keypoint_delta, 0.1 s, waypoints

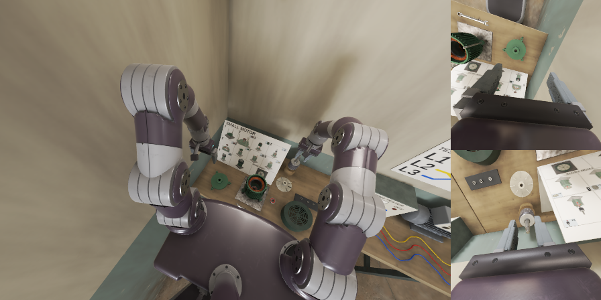R 409 693 425, -1 100 0, -87 -1 49, 36. L -98 609 377, 0 100 0, -92 0 38, 94. Base. Camera 942, 0 83 56, 100 0 0

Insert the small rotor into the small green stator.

R528504522503500502504501503 L500500500 B501501500
